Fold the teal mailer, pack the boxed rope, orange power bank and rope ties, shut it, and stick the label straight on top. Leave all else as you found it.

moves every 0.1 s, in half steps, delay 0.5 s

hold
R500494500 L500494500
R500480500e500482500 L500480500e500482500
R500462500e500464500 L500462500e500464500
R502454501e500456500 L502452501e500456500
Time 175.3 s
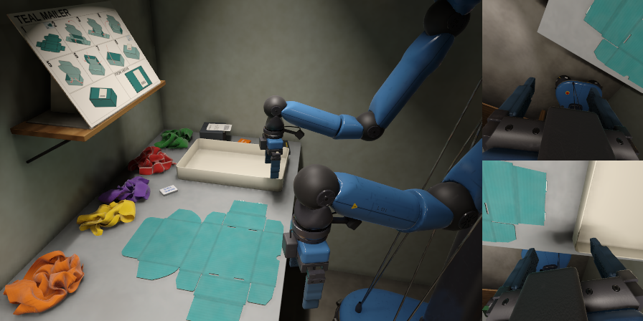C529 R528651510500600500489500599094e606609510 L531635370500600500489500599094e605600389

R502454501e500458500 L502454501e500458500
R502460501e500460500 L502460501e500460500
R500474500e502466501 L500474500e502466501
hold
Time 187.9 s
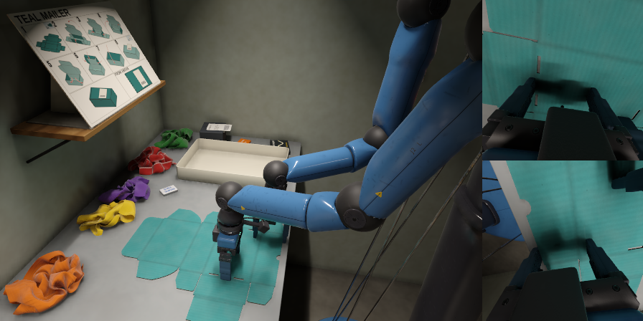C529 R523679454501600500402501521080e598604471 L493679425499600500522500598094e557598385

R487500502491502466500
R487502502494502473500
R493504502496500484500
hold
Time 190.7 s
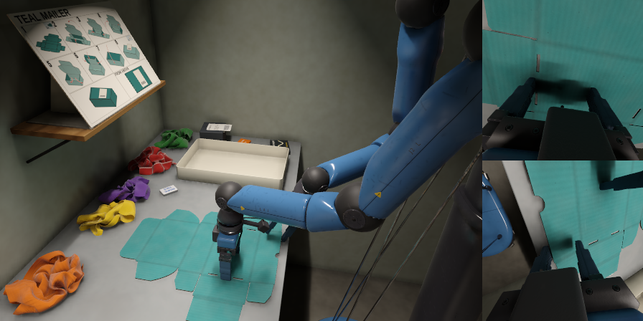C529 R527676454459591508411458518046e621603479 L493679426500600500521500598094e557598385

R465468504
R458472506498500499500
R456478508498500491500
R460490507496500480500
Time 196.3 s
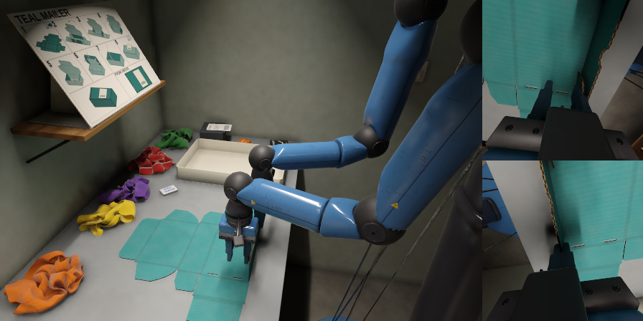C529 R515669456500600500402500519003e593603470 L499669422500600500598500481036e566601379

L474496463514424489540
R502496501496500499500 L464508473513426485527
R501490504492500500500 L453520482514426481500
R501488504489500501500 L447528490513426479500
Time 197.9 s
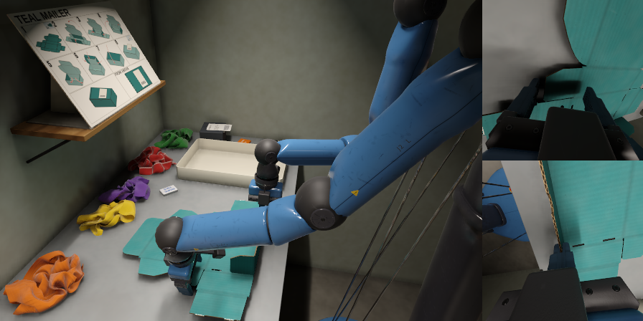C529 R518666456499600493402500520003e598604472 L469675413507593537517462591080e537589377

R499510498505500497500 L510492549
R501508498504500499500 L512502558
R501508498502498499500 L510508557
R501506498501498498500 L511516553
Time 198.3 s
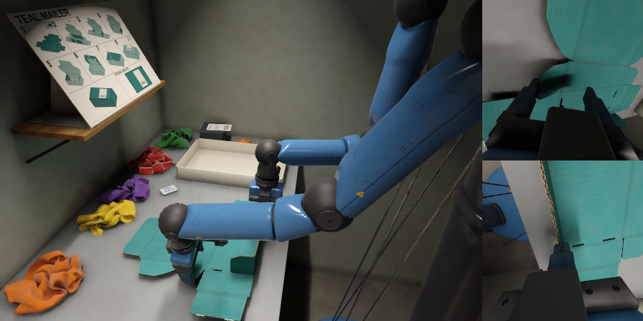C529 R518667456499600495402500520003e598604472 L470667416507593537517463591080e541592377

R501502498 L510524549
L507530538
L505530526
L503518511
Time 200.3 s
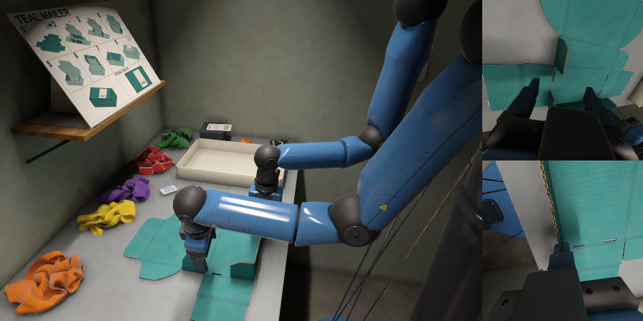C529 R518668456499600497402500520003e597604471 L479658408507593537517462591080e554598373

L509564490500502500500
L506542516
L505512531
R500502500501500498500 L506486527
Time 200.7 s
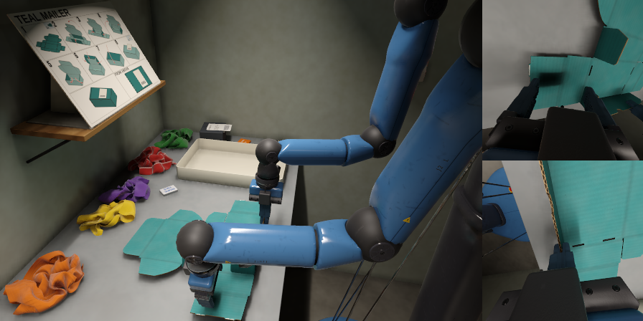C529 R519666456498600493402500520003e598604472 L485665388507593537519462591080e560600367

R501506498502500499500 L506468514
R499508496504500499500 L504458514
R498508493504500499500 L506454523
R497508495504500499500 L507452531
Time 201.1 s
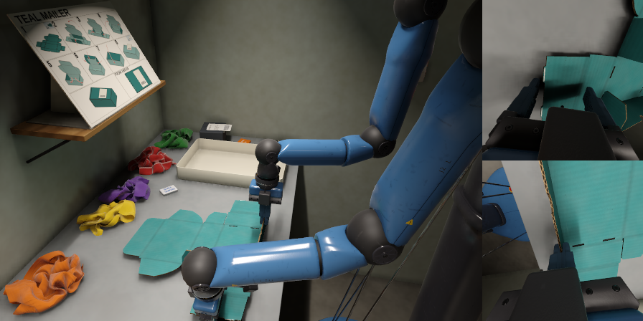C529 R518666456499600494402500520003e598604472 L486674389508593537520462590080e559600367

R499508498502500499500 L509452540501500498500
R499506498501500498500 L511454547
L512456552
L511460553
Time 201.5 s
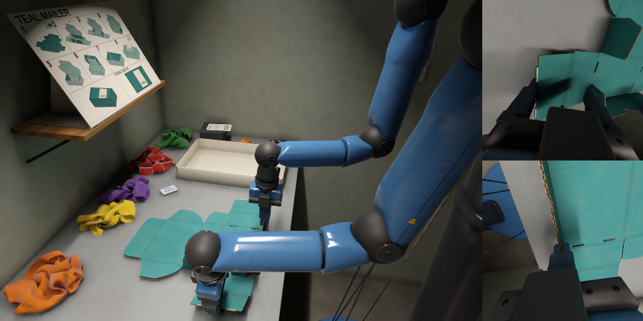C529 R518668456500600498402500520003e597604471 L487665393507593536520463591080e562601368

L512464556
L512472558
L512480558
L510488551
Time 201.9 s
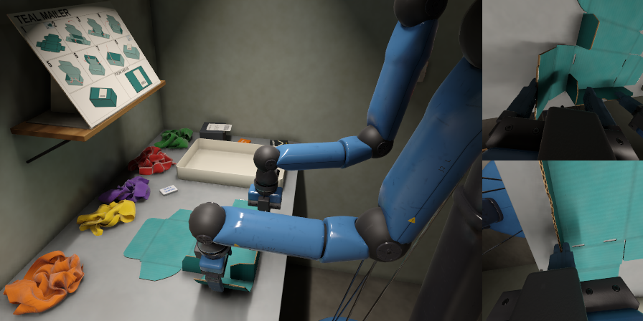C529 R518669456500600500402500520003e596604471 L490655403508593536519463591080e564601370

L510490543502502501497
L511468526501512502500
R500500500500500500500 L511442512500524506500
L519464508500544515491
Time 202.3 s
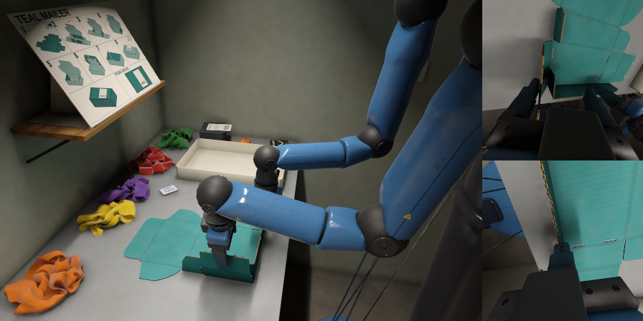C529 R518669455500600500402500520003e596604471 L492649415508593536519463591080e564601373

L529506509498564520483
L534528510497572522500
L532532512499572523492
L532532512499572523500
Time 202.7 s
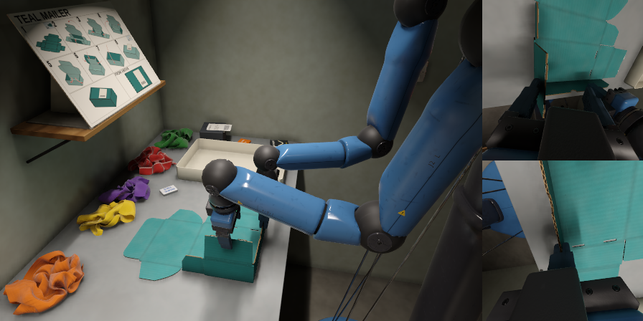C529 R518669455500600500402500520003e596604471 L494641422509593536529463589077e564601375

L532532512497572522491
L529532513497572522500
L530534511499572523492
L529544515499572523500
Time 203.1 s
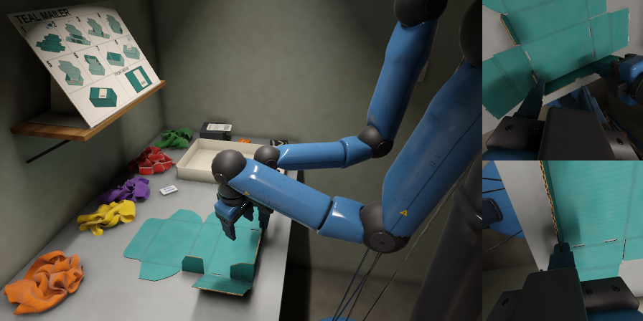C529 R518669455500600500402500520003e596604471 L501645424510595530574473562052e568602375

L530556517498566520500
L520562517500542515500
L509562513500518506465
L504538507
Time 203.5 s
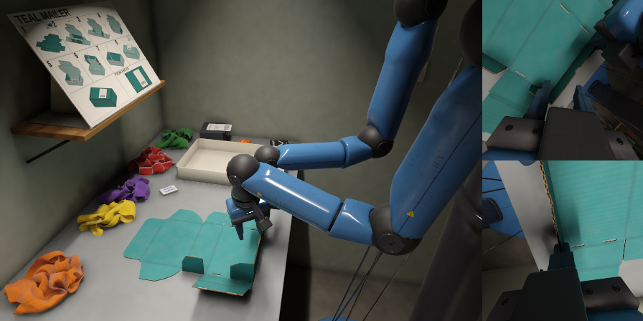C529 R518669455500600500402500520003e596604471 L508653427508597523599489512035e573603374

L501512502
hold
R502500499
hold
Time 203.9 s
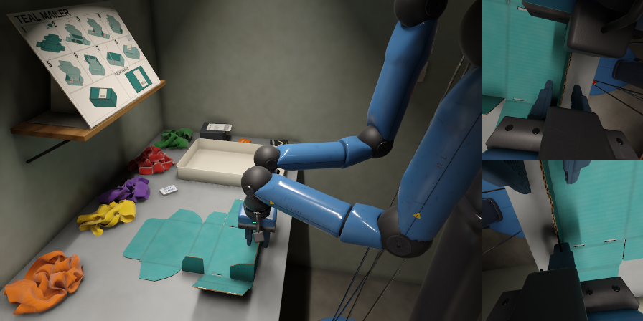C529 R518669455500600500402500520003e596604471 L512666430505598520598500479021e576603374

hold
hold
R502500501498498499532
hold
hold
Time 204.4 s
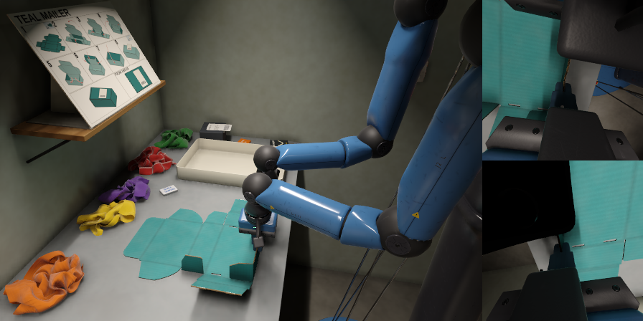C529 R518669455500600500402500521003e596604471 L513667430505598520598500479003e576603374

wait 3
R498500499500500500500
hold
R503500511
R509500540
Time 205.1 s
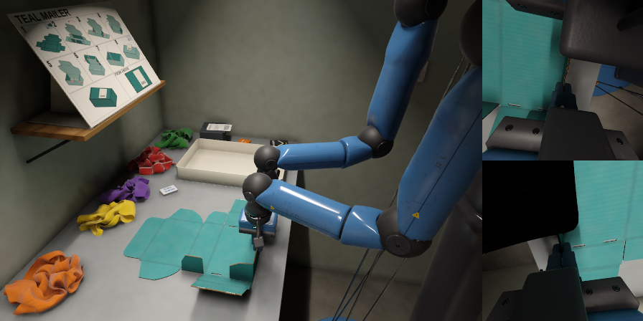C529 R518669456500600500402500520021e596604471 L513667430504598520598500479003e576603374

R511502562
R509506567
R497506560
R473504542
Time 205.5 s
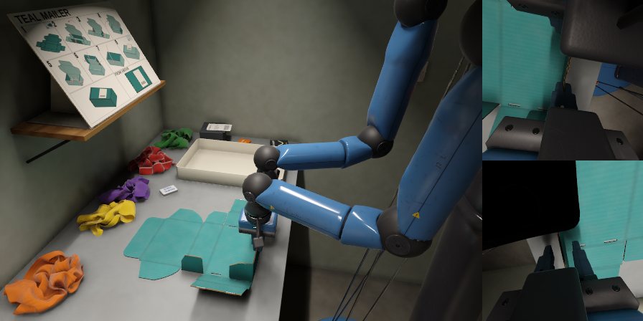C529 R518669456500600500402500520035e597604471 L513667430504598520598500479003e576603374

R452500521
R443498502
R446500486502502501500
R453500469
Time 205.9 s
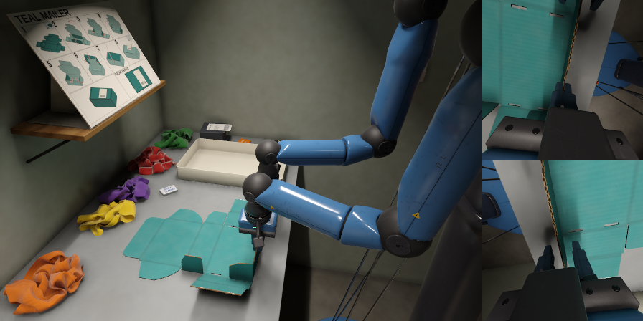C529 R520670469500600499402500520035e599604473 L513667431504598520598500479003e576603374

R465498456
R483498447
R499498448 L502500501
R514498454
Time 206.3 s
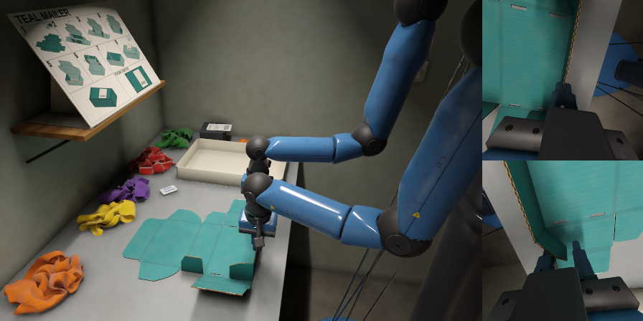C529 R510670472500600500402501520035e588602473 L512667431504598520598500480003e576603374

R521500465
R524500476
R519500485
R511500493
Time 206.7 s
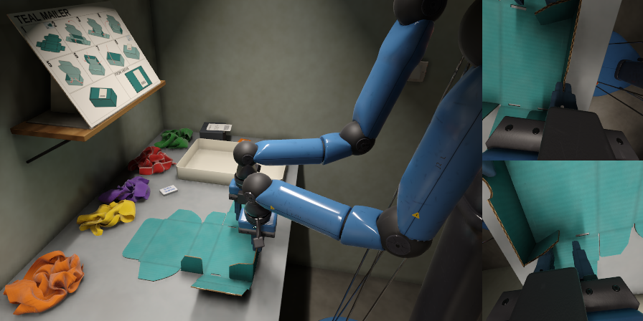C529 R504670462500600500402500521035e583601470 L512667430504598520598500479003e576603374

R495480503
R480440517
R472426531496514499522
R477454543488546498500
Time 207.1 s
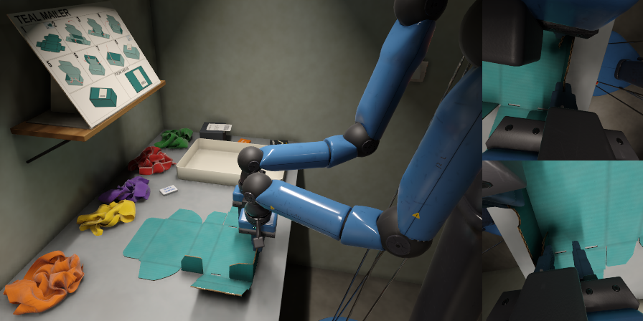C529 R508670455500600500402500521034e587602469 L513667430504598520598500479003e576603374

R481482549484568497540
R479494548482576497500
R474502544481576494540 L500496500502500499500
R466514538482574490530 L501490498505500497500
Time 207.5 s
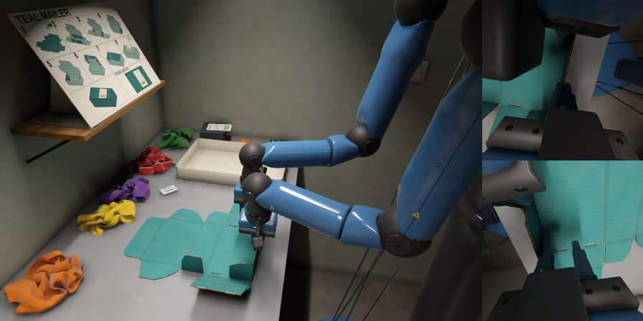C529 R506662457500600500403500522035e585602470 L513667431504598520598500479003e576603374

R457522533481574488500 L499484496509500498500
R451530531479574485500 L499482496509500497500
R448532528480574483500 L499486498507500498500
R448532528479574485500 L499492498504500499500
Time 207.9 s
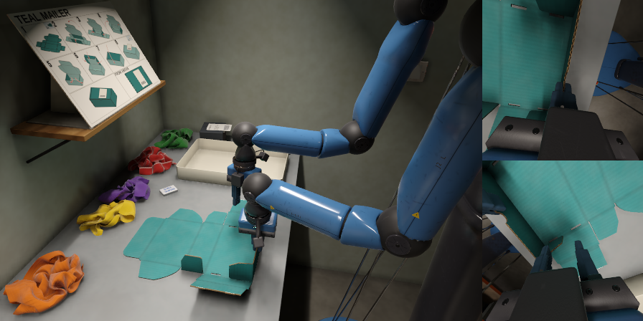C529 R501658468499599487426508567057e581601474 L512667431504598520598500479003e576603374

R453540523483564488500 L500498500
R466552510488544492500
R479548494493524496500
R489524476
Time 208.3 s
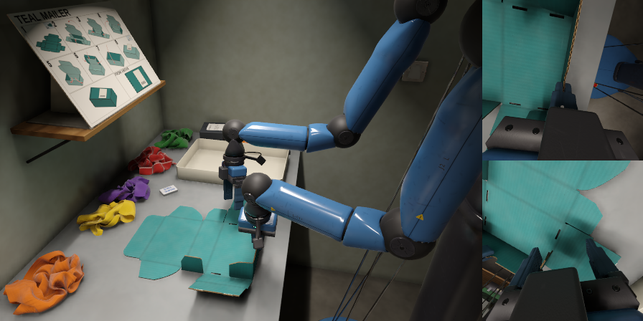C529 R491663475498596473475526593080e569596479 L512664430506596526598500479003e577604372

R494496471500502500500
R498474480
R500464487 L502502501500500500500
R500464485 L501506504498500499500
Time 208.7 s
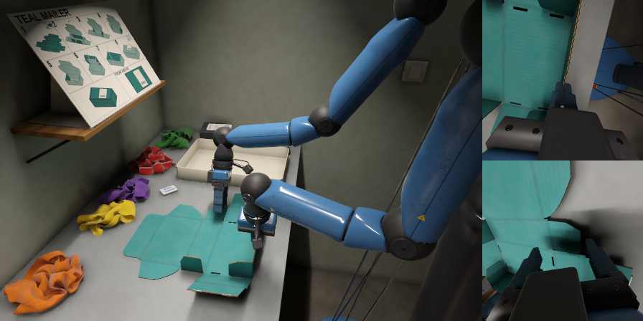C529 R482673478493593463517537591080e559590483 L512664430505596527598500479003e577604372

R497472474 L501510504496500501500
R492484458 L501512504494502500500
R489496447 L501512504496502501500
R486504442 L501510504496502499500
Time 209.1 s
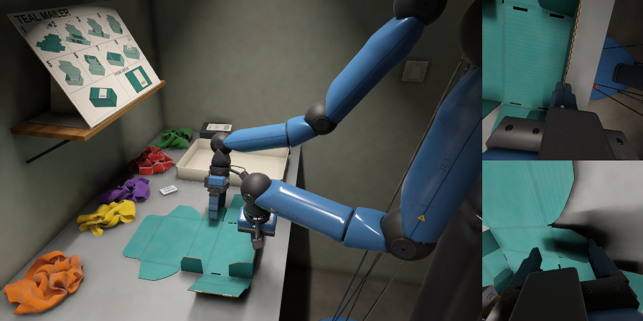C529 R480671474492593463520538590080e560591481 L512664429505596526598500479003e577604372

R488510444 L501508502498502499500
R488518448
R490528455 L502502501
R493532467
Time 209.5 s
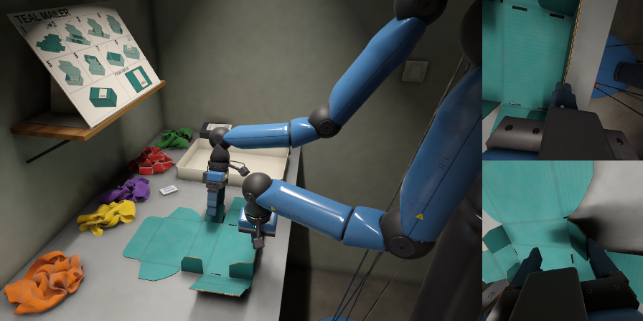C529 R479666467492593463519538591080e560592478 L512666430504598522598500479003e576603373

R496526480
hold
R501504498
hold
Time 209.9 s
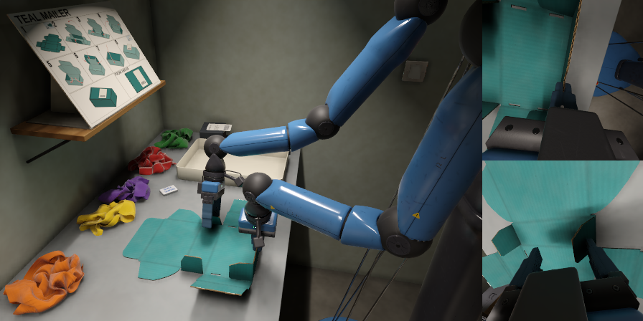C529 R477670455493593463519537591080e556590474 L512667431504598520598501479003e576603374

hold
R503458503
R509414511
R520410529
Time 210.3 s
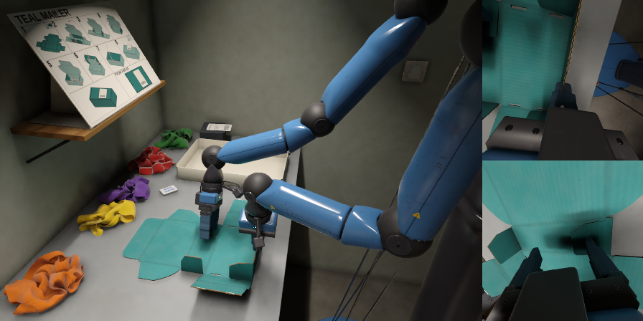C529 R476674452492593464520537591080e554588473 L512667431504598520598501480003e576603374

R536430546
R549464567
R557498582
R561514589 L501494498503500497500
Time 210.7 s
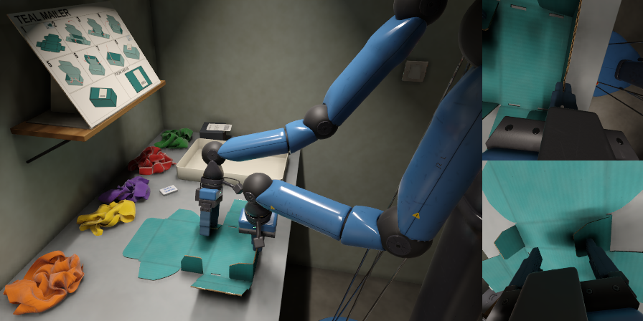C529 R477665453492593463519537591080e559591473 L512667431504598520598500479003e576603374

R561514589 L499486496507500496500
R561516587 L499482496509500498500
R563520584 L499482496509500498500
R560532577502498499500
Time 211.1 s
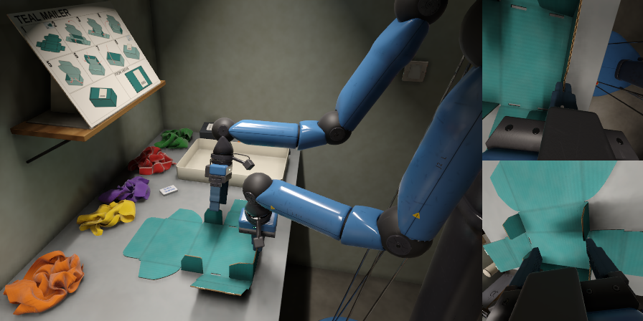C529 R486656466492593463519538590080e570597477 L512667431504598520598500479003e576603374

R556548565 L500496500502500499500
R535562536500498500500
R511564503
R496538480
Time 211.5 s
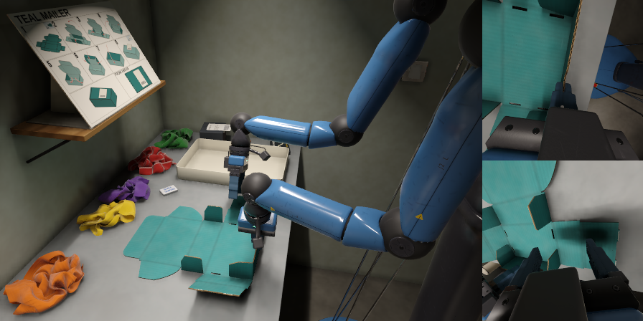C529 R500660486492592463519538590080e580600482 L512664430505596526598500479003e577604372

R492508470 L500502500
R497484476 L500506500498500499500
R498468485 L502510501496500501500
R496458484 L503510505496500501500
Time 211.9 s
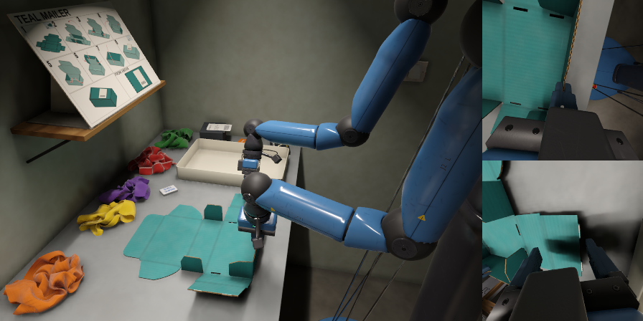C529 R508673494493592462518538591080e583601483 L512663430505596527598500479003e577604372

R496454478 L501510504496500501500
R495452467 L501510504496500499500
R492452458 L501510504496500499500
R491454453 L499508502
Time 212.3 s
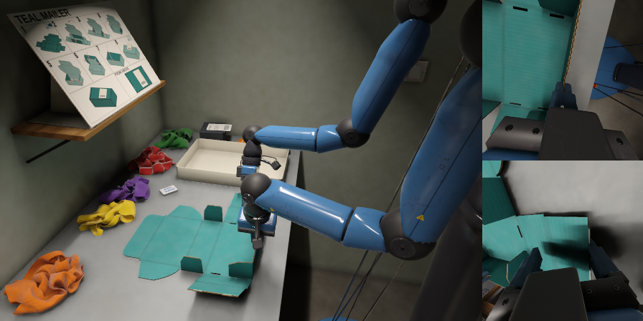C529 R506670489493593463518537591080e584601482 L512665430505597525598500479003e577604373

R490456449 L500502500500500500500
R489460447
R488466444
R488474442
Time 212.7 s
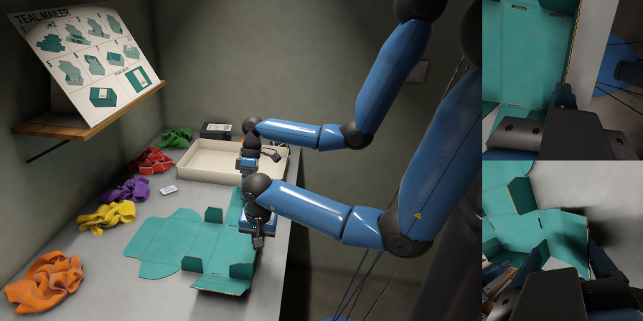C529 R505660482493593463518537591080e586602479 L512667431504598520598500479003e576603374

R488482442
R490488449
R491488460500498500500
R489464480501490502500
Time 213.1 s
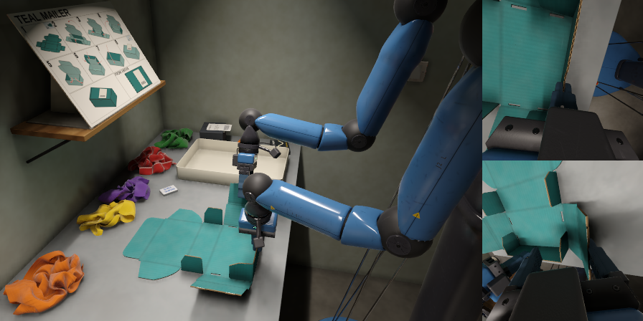C529 R503651471493593464518537591080e585602477 L512667430504598520598501479003e576603374

R485442500505478506500
R478468512512458508500
R470510516517440512497
R464532516521432515500
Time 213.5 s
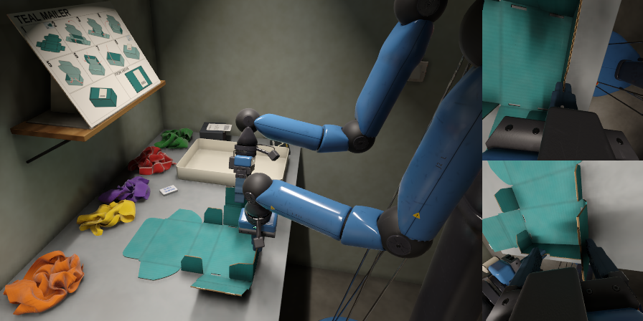C529 R501648460493593464518537591080e584602475 L512667430504598520598500479003e576603374

R459538517521432515500
R459536519521432513500
R461532519521432515496
R463532518521432515500
